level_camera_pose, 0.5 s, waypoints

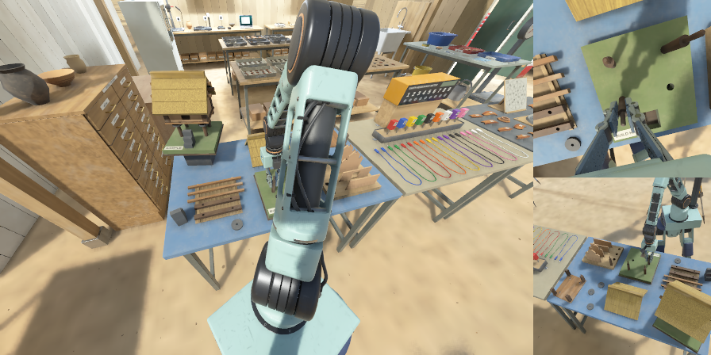R 31 586 523, 1 100 1, 96 -1 27, 16. Base. Head -39 47. Camera 652, 0 73 69, 100 0 0
R508647381501600501596499527016 B500500500 E500500

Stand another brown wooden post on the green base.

R508648381501600501596499527000
